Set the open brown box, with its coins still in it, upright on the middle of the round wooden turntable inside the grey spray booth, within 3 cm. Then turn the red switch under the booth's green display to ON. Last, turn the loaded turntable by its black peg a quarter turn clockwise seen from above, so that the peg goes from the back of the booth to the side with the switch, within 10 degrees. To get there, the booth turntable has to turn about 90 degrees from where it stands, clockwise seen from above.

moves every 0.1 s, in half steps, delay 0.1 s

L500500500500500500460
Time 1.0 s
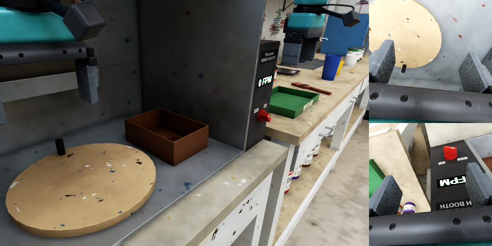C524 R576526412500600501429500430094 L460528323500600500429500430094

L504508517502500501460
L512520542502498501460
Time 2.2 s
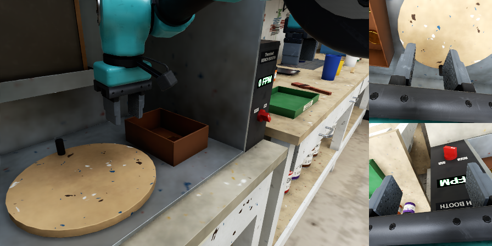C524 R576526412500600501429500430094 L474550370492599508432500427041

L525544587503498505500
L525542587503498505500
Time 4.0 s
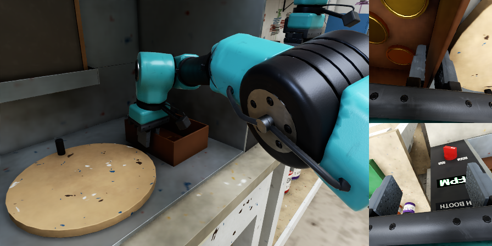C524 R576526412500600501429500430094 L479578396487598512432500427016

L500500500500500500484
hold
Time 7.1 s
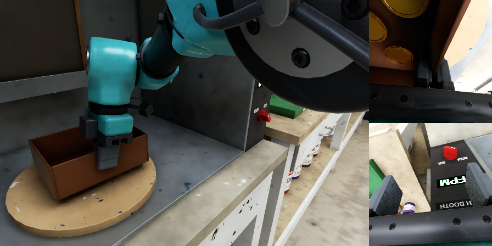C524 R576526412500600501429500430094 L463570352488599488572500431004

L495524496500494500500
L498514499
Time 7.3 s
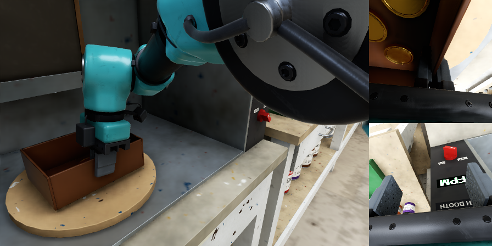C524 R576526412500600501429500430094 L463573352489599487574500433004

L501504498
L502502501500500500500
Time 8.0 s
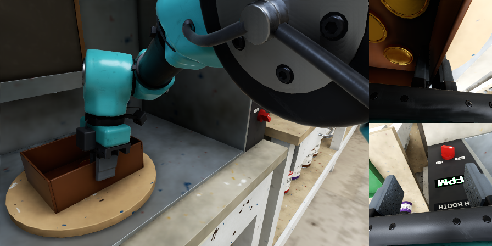C524 R575528411490600501433494426080 L463574352489599487574500433017

R488528490509476545460
R487532491512476547500
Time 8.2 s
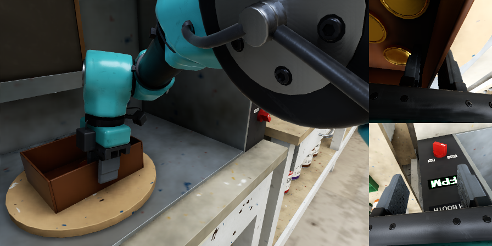C524 R574531410474596502442486420062 L463574351489599488574500433035

R485532490517478548500 L500498500
R488534490525484548500 L500482500
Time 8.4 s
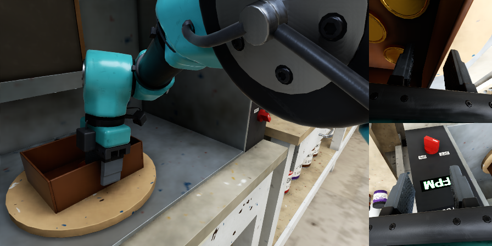C524 R572535409457590505452482414044 L463574351489599487574500433046

R489536491533488544500 L500462500
R491538492540492537500 L500448500
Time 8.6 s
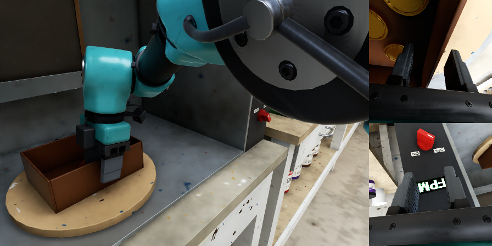C524 R571539408442581514459486410040 L463570351488599488574500433046

R491542492542496531500 L500442500
R492538491542498525500 L500448500
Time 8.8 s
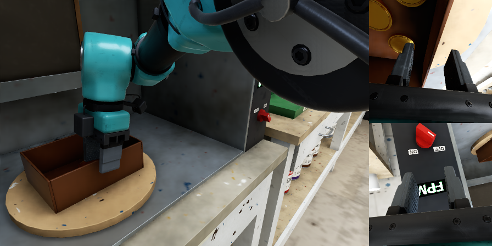C524 R570543407433570525462496408040 L463563351488599488574500433046

R494536492541500520500 L500462500
R494534492541502517500 L500474500
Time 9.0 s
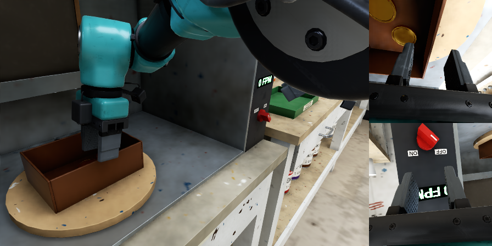C524 R569547407428560535462508408040 L463559351489599488574500433046

R494538492545504515500 L500488500
R494540492551508512500
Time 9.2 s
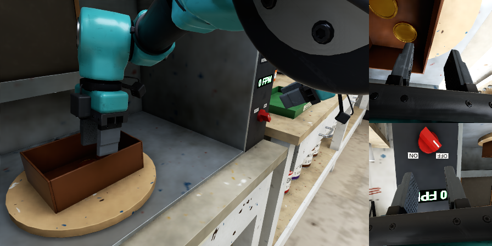C524 R568552405426547548459525412040 L463557351489599487574500433046

R495538493553512503500
R497536495552516495500
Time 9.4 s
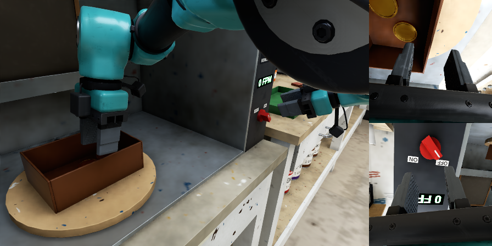C524 R568555405428538557456538419040 L463557351489599487574500433046

R497532495550518490500
R500530494546518487500
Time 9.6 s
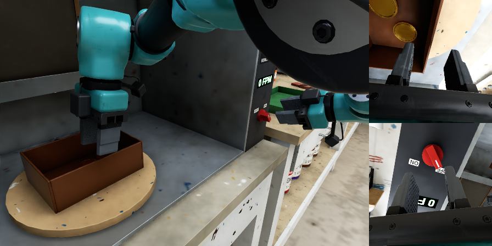C524 R567559404433529568453555431040 L463557351489599487574500433046

R501522496536516486500
R500516497526512488500
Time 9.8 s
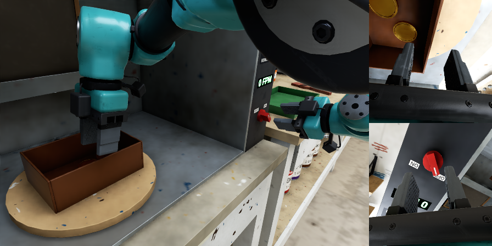C524 R567562404439523576453566442040 L463557351489599487574500433046

R498508499512506495500
hold
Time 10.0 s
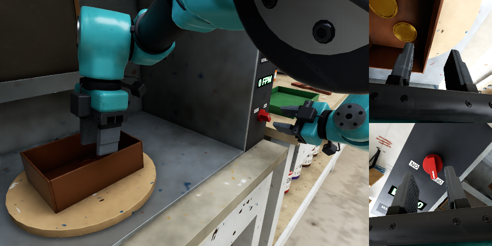C524 R567563403442520579453571447040 L463558351489599487574500433046

R500498500
hold
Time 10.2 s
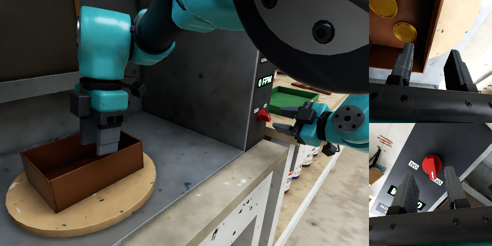C524 R567563403442520579453571447040 L463557351489599487574500433046

R495502506500500500494
R480508523
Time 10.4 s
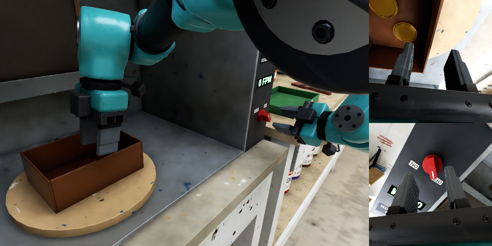C524 R567563404442520579453571447038 L463557351489599487574500433046

R473510535500500500484
R473510535
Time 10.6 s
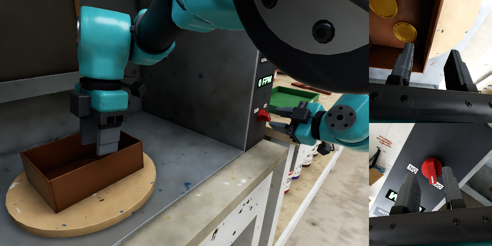C524 R564564408442520579453571447025 L463557351489599487574500433046

R479508527
R490506512
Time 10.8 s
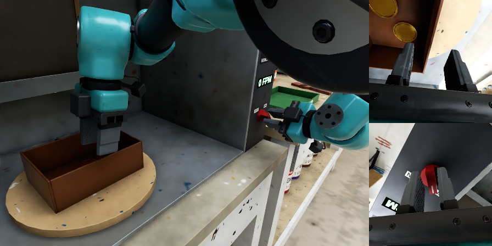C524 R561565411442520579453571447022 L463557351489599487574500433046

hold
hold
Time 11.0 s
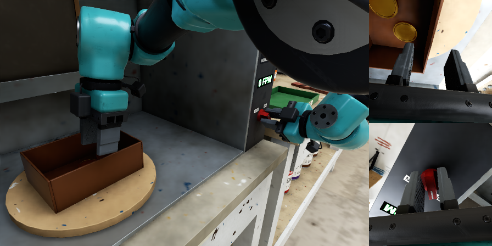C524 R561565411442520579453571447022 L463557351489599487574500433046

R500498500500500500478
hold
hold
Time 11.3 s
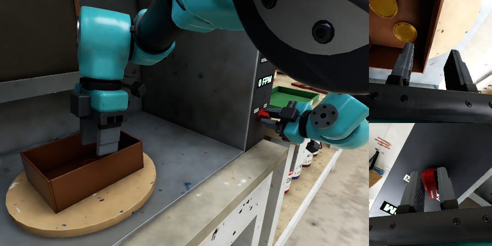C524 R561565411442520579453571447013 L463557351489599487574500433046

hold
hold
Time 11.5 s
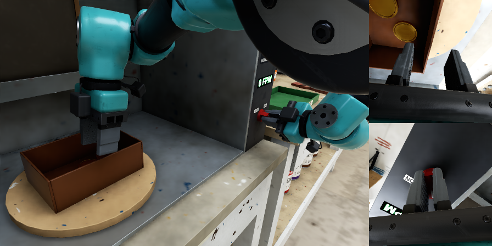C524 R561565411442520579453571447011 L463557351489599487574500433046

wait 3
R500502500483500514500
R498502499466500531500
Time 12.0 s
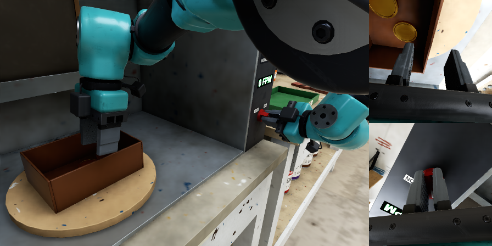C524 R561565411441521578449566444011 L463557351489599487574500433046

R498502499451500542500
R497502497446500548500
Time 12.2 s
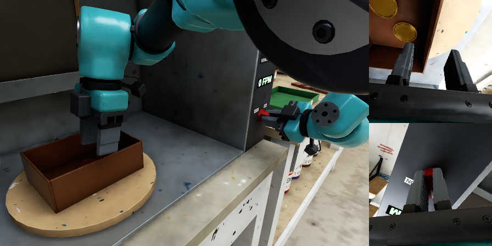C524 R561565411439523576443552437011 L463557351489599487574500433046

R497502497441500550500
R497500497441500550500
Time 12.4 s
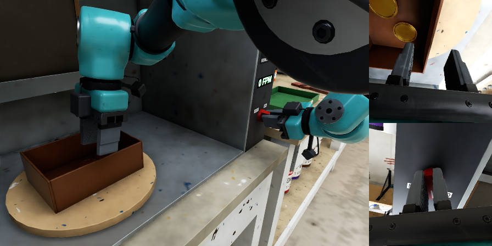C524 R561565411434526570435527429011 L463557351489599487574500433046

R497500497441500550500
R497500497443500551500
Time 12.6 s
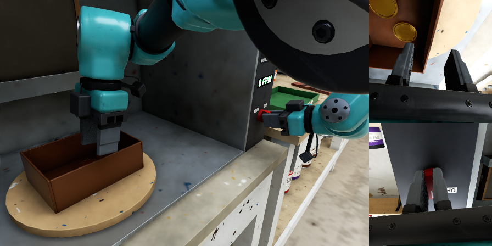C524 R560566410428528564433497426011 L463557351489599487574500433046

R497498497443500551500
R497498497444500550500
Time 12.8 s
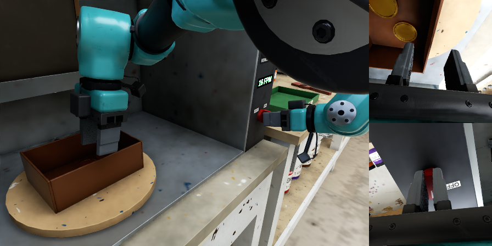C524 R560565410423526558436468430011 L463557351489599487574500433046

R498498499451500542500
R498498499460500534500
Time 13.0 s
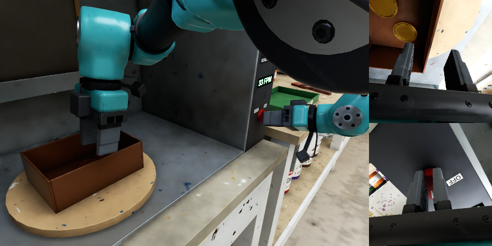C524 R560565410418523553444444439011 L463557351489599487574500433046

R498498499477500520500
hold
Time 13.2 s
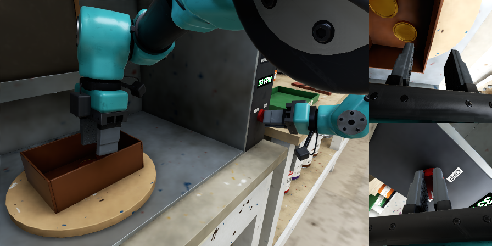C524 R560565410416520550452430447011 L463557351489599487574500433046

hold
R500500500
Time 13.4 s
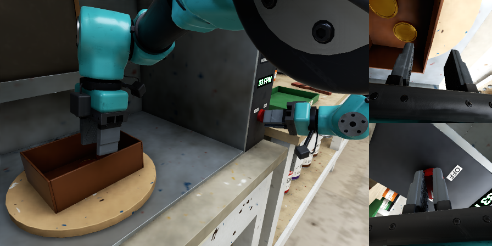C524 R560565410416520550453429448011 L463557351489599487574500433046

R500500500500500500535 L499500502499504502500
L488498508498518506500
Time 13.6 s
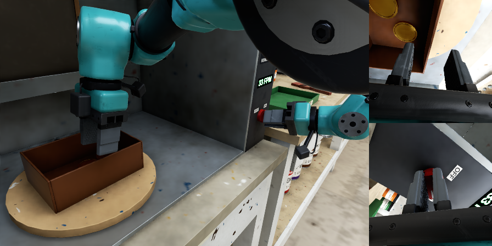C524 R560565410416520550453429448011 L463557351488599487574500433046

L477498517499532510500
L468500525500544516500
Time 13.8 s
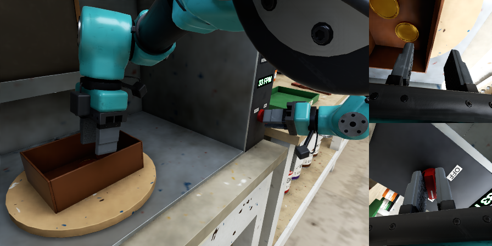C524 R560565410416520550453429448026 L461557353484598488568502427046

L462500528500552518500
L461498530500554518500
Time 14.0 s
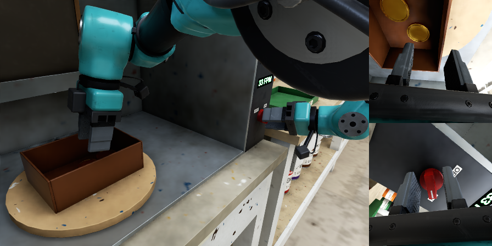C524 R560565410416520550453429448044 L457557356476597491553506415046

R503500500 L461498530500554518500
R516496490 L463500531497554519500
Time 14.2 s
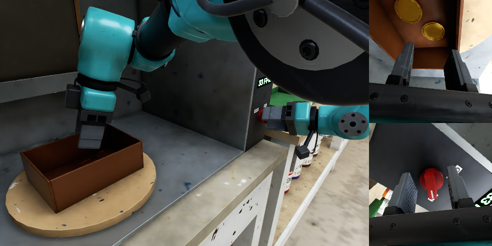C524 R560565410416520550453429448046 L453557359469595497534509406046

R533492480 L463498531499554520500
R548488475 L463496531500554518500
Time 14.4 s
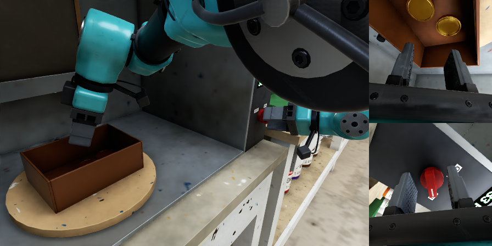C524 R562565408416520550453429448046 L449557363462592503513509401046

R554488470 L462496528500554518500
R552488470 L463498531500556518500
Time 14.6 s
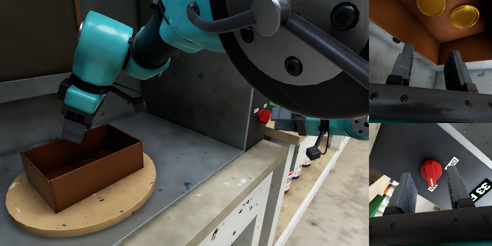C524 R568563405416520550452429448046 L445556366457590512492509401046

R539490476 L464498533500556518500
R522496487 L463502534500556518500
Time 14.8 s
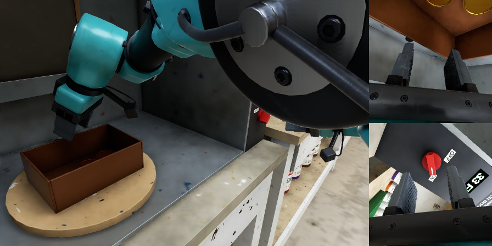C524 R573562402416519550453429448046 L441556370455587521471508405046

L459508536500554518500
R500500500 L454528542500546516500
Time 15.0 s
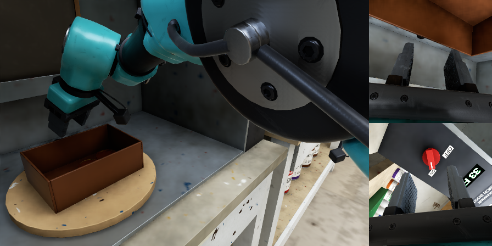C524 R575562401416520550453429448046 L437556374454583530451505413046

L451546545500536513500
L454562542501520508500
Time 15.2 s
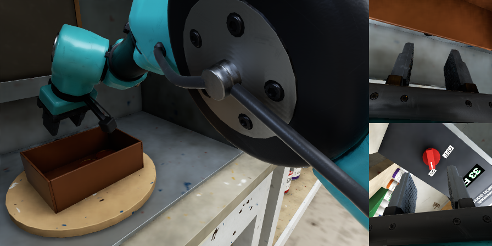C524 R575562401416520550453429448046 L432560379455581538437501422046

L460560534502506504487
L471550525
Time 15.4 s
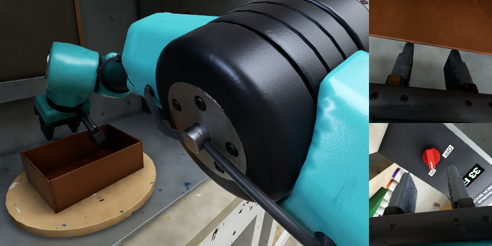C524 R575562401416520550453429448046 L427566383455580540433500426045

L477536517500500500472
L487520510
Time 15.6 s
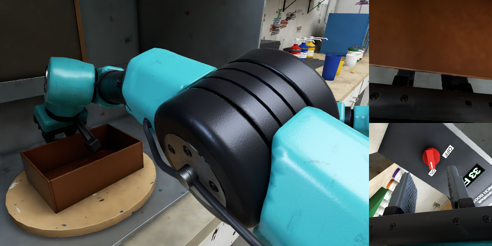C524 R575562401416520550453429448046 L424571385455580541433500426028

hold
hold
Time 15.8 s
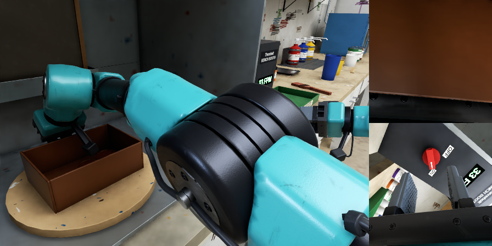C524 R575562401416520550453429448046 L423573386456580541433500426018

hold
L500500500500500500494
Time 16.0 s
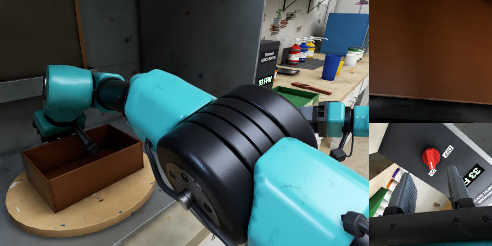C524 R575562401416520550453429448046 L423573386455580540433500426018

hold
hold
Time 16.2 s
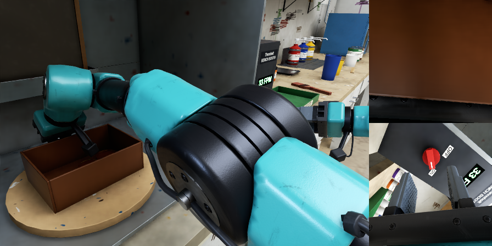C524 R575562401416520550453429448046 L423573386456580540433500426018

L503500503500502500500
L512500513500514500500
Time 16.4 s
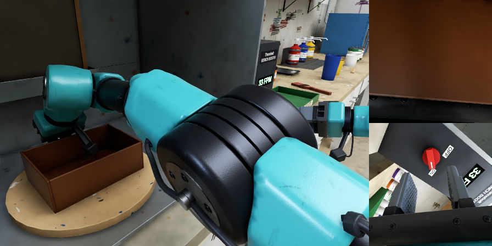C524 R575562401416520550453429448046 L423573386456580541433500426018

L528500526500528500500
L541500535500542500500
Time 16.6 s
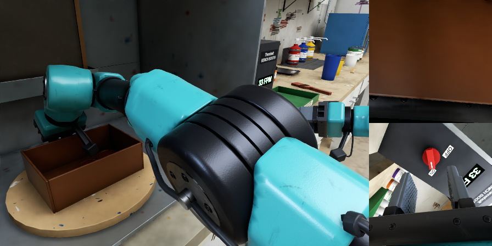C524 R575562401416520550453429448046 L425573388459580544427500432018

L554500538500552500500
L562500535500556500500
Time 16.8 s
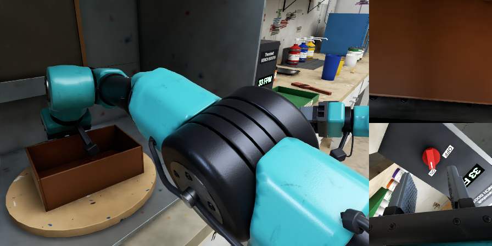C524 R575562401416520550453429448046 L430573392467580550416500445018

L567500529500558500500
L571500521498560499500
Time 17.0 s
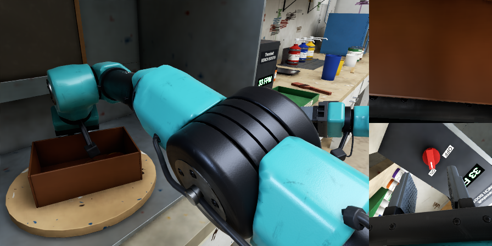C524 R575562401416520550453429448046 L438573396479580557406500465018

L572500511498560499500
L574498503500560500500
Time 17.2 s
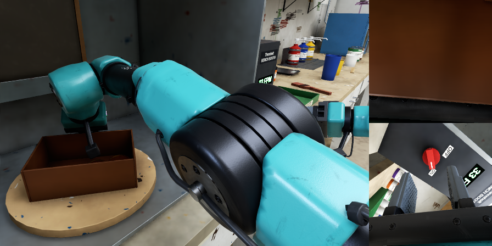C524 R575562401416520550453429448046 L445573398492580560401500487018

L575498496500560500500
L570498486498558499500
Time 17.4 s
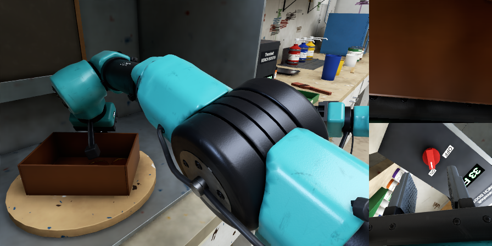C524 R575562401416520550453429448046 L456573398509580560401499516018

L568498479498558499500
L564498471498558499500
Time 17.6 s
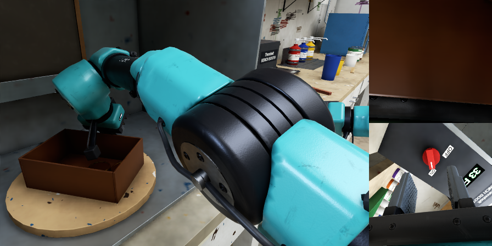C524 R575562401416520550453429448046 L463573396522580556407499537018

L557498467498554499500
L544498467498544499500
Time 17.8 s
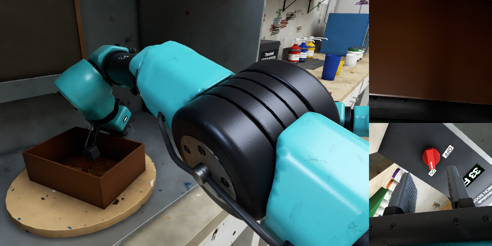C524 R575562401416520550453429448046 L468573394530580552414499551018

L531498474498532499500
L516498482498518499500
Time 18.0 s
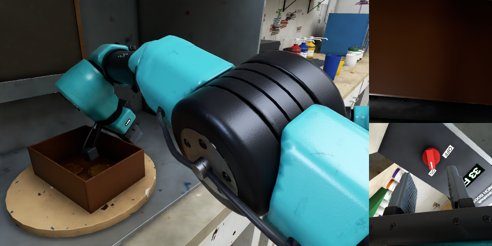C524 R575562401416520550453429448046 L473573391538580547423500564018

hold
hold
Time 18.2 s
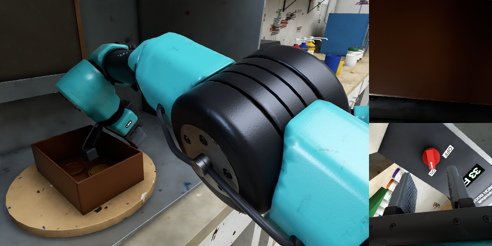C524 R575562401416520550453429448046 L474573389541580545426500568018

hold
L497498497500498500515
